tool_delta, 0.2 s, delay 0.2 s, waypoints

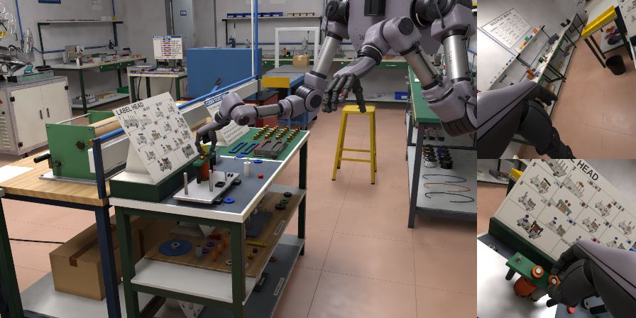R -137 492 1662, -4 100 -1, -94 -4 33, 16, tips 15 32 124, 22 64 125, 5 62 125, -12 43 56, -28 40 51. L 281 228 1158, -3 98 -21, 90 12 41, 96, tips 15 12 123, 26 -105 124, 5 -106 125, -16 -106 122, -40 -102 103. Base. Camera 1424, -1 30 95, 100 2 0

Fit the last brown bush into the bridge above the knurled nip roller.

R500500504500500501486t501510497i500495498m500496499r500500500l500499500 L500501500500501500500 B500500500
